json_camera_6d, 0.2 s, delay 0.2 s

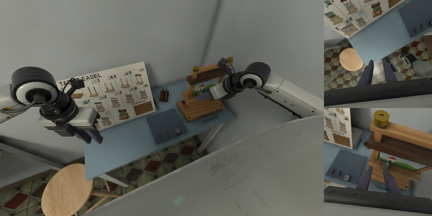R 200 -58 607, -28 14 95, 85 -43 31, 39. L -248 115 448, 0 61 79, 100 0 0, 30. Base. Head -23 53. Camera 1353, 0 -61 -80
{"right": {"position": [0.200, -0.058, 0.607], "rotation": [-0.452, -0.892, -0.003, 0.847, -0.430, 0.312], "gripper": 0.039}, "left": {"position": [-0.248, 0.115, 0.448], "rotation": [-0.006, -0.795, 0.607, 1.000, -0.004, 0.004], "gripper": 0.030}, "base": [0.000, 0.000, 0.000], "head": [-0.400, 0.920]}

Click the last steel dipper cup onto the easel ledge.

{"right": {"position": [0.138, 0.019, 0.607], "rotation": [-0.620, -0.781, -0.073, 0.684, -0.584, 0.437], "gripper": 0.039}, "left": {"position": [-0.248, 0.115, 0.448], "rotation": [-0.006, -0.795, 0.607, 1.000, -0.004, 0.005], "gripper": 0.030}, "base": [0.000, 0.000, 0.000], "head": [-0.399, 0.919]}
